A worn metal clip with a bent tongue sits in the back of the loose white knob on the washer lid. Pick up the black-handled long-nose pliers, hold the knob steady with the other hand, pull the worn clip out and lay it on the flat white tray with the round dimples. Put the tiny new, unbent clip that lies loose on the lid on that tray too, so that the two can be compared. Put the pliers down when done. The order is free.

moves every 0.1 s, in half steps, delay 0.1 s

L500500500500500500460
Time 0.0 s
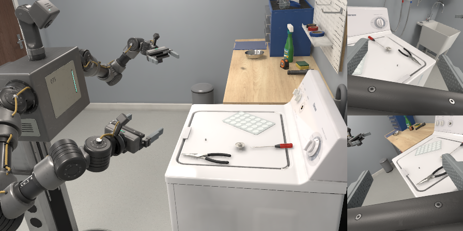C526 R468620482552507585583521448110e374642414 L483619649549507413413502451110e398651706

L503506492501498502460
L510516479505494506460
L519530462510490511460
L527542446512486516463
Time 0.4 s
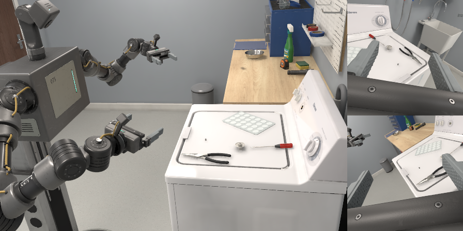C526 R468620483552507585583521448110e374642414 L485622646552512415415501448064e398651706

L534556429517482521500
L541566415519480524500
L543574407522476527500
L543576407523476529500e584466490
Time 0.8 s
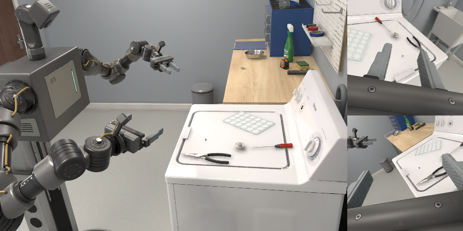C526 R468620482552507585583521448110e374642414 L493634630559530425422495437042e407647706

L541576408523474529500e605472473
L541576413523474529500e623486446
L541576411523474529500e639492420
L541574408524474531500e645480406
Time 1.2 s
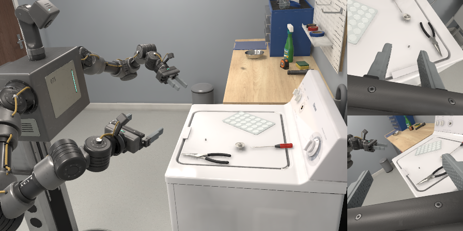C526 R468620483552507585583521448110e374642414 L501649613562552441436491424042e429644697

L541574406526474530500e645458397
L541574406527474531500e640436386
L538576410527474531500e628430376
L537576412527474531500e614420370
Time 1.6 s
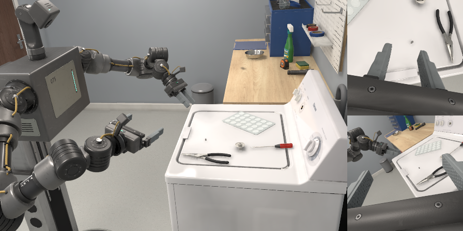C526 R468620482552507585583521448110e374642414 L509664594558572462452493413042e456634675

L536574420525476528500e591426372
L534570429520478523500e568434381
L530564447515484517500e544454404
L527558464510490511500e526472436
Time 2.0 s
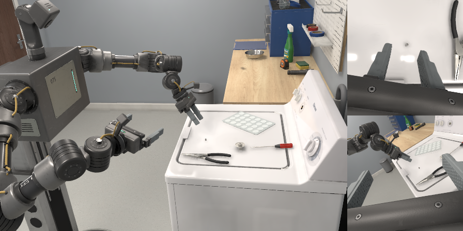C526 R468620482552507585583521448110e374642414 L516677581549585481466499406042e470622652

L522548480504496507500e512488461
L515536490e504498485
L509520496e501498493
L504510498500500500500
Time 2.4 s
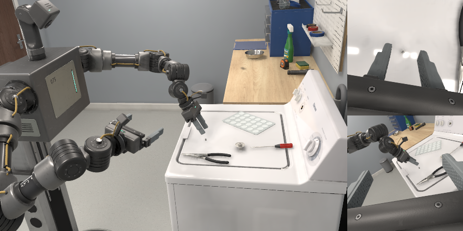C526 R468620482552507585583521448110e374642414 L520684578547587484467500405042e472620648

hold
hold
hold
L499500503500500500476
L501504502
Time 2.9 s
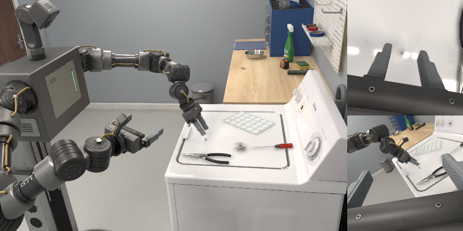C526 R468620482552507585583521448110e374642414 L520685578547587484468500405042e472620647

L503508501
L504512498
L504512500
L504512500
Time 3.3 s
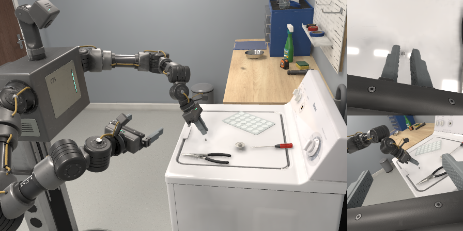C526 R468620482552507585583521448110e374642414 L521686578547587484467500405018e472621647

L504512500
L504512500
L504512500
L503512501
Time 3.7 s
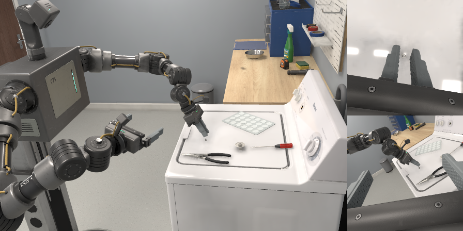C526 R468620482552507585583521448110e374642414 L522689578547587484468500405018e471623647

L500512500
L500512500
L500512500
L500514500
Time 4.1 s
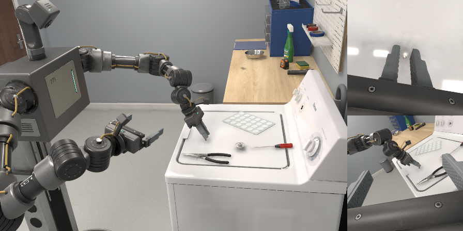C526 R468620482552507585583521448110e374642414 L522692578547587484468500405018e471624647

L500512500
L500512500
L500510500
L498508501
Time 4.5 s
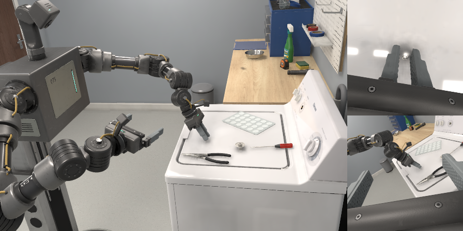C526 R468620482552507585583521448110e374642414 L522694578547587484468500405018e471626647

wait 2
L500500500
hold
L500502500
L499504498
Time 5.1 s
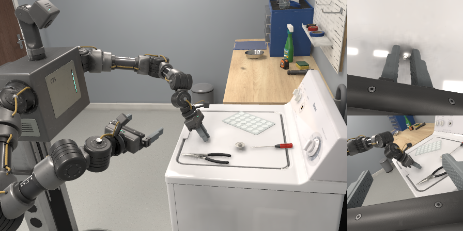C526 R468620482552507585583521448110e374642414 L522695578547587484468500405018e471626647

L498506496
L499508498
L500500500
hold
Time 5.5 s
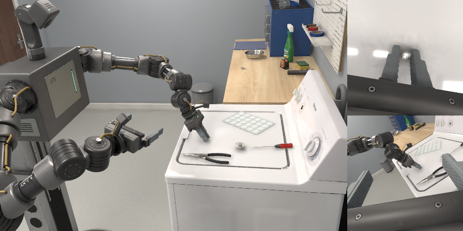C526 R468620482552507585583521448110e374642414 L522695577547587484468500405018e471626647

hold
hold
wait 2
L499500498500500500482
L499498498
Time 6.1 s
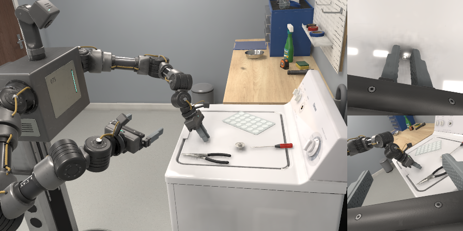C526 R468620482552507585583521448110e374642414 L522695577547587484468500405018e471626647

hold
hold
hold
L500484500
L504468503
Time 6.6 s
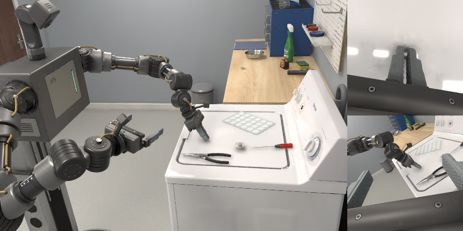C526 R468620482552507585583521448110e374642414 L522695577547587484468500405006e471626647

L516448510499498498500
L532440520497496495500
L562450534497492490500
L589466550497490486500
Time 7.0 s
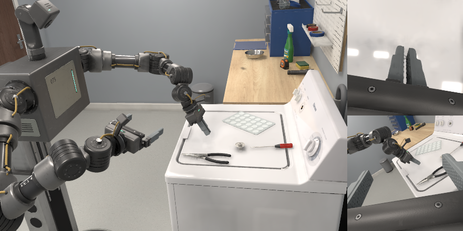C526 R468620482552507585583521448110e374642414 L526685579549585484469500405006e472620649

L606484557496488484500
L612492560496486482500
L613496562497486479500
L612498563497486479500
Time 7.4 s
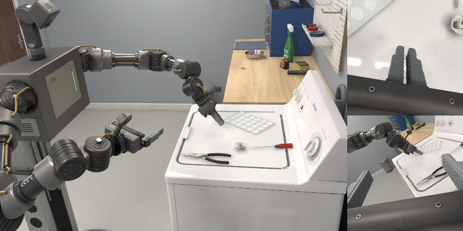C526 R468620482552507585583521448110e374642414 L546682590559580487477500403006e471620651

L609498562497486479500
L605504559497486479500
L592518550497488481500
L574534541496490484500
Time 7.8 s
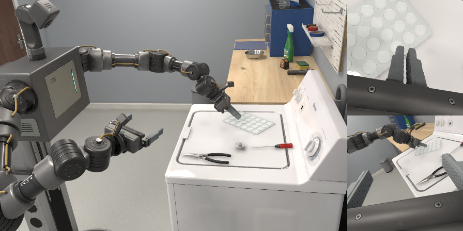C526 R468620482552507585583521448110e374642414 L567682602569571491486501401006e471622648

L546544524497494490500
L521550512499496494500
L505544502
L501532502499500498511
